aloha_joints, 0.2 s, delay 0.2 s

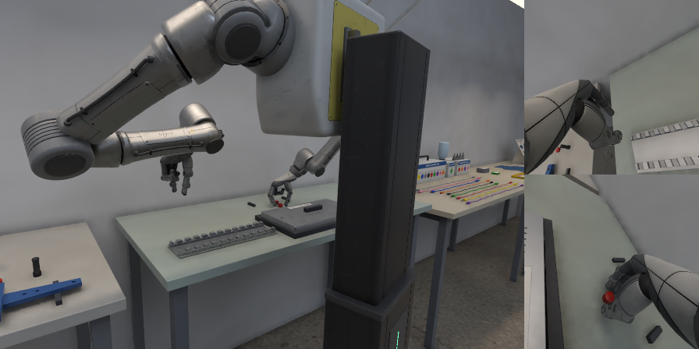R joints 23 77 -77 94 21 -1 47, 491 -472 869, 0 0 -100, 86 52 0, 32, tips 15 27 134, 26 75 135, 7 75 136, -11 44 71. L joints 41 43 -80 138 9 -100 96, 453 95 1037, 0 0 -100, -100 -2 0, 20, tips 15 -26 134, 17 -76 136, 7 -47 80, -11 -43 71. Torso joints 920. Base. Camera -341 658 1261, 63 -75 -18, -77 -64 2
[0.719, 0.745, -1.405, 2.413, 0.157, -1.747, 1.677, 0.19, 0.015, -0.026, 0.134, 0.017, -0.076, 0.136, 0.007, -0.047, 0.080, -0.011, -0.043, 0.071, 0.402, 1.350, -1.350, 1.642, 0.365, -0.020, 0.823, 0.31, 0.015, 0.027, 0.134, 0.026, 0.075, 0.135, 0.007, 0.075, 0.136, -0.011, 0.044, 0.071, 0.920, 0.000, 0.000, 0.000]

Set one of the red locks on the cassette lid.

[0.719, 0.745, -1.405, 2.413, 0.157, -1.747, 1.677, 0.19, 0.014, -0.025, 0.134, 0.017, -0.076, 0.135, 0.007, -0.047, 0.080, -0.011, -0.043, 0.070, 0.402, 1.348, -1.349, 1.641, 0.364, -0.022, 0.822, 0.21, 0.016, 0.031, 0.134, 0.026, 0.068, 0.135, 0.007, 0.068, 0.136, -0.011, 0.044, 0.071, 0.920, 0.000, 0.000, 0.000]
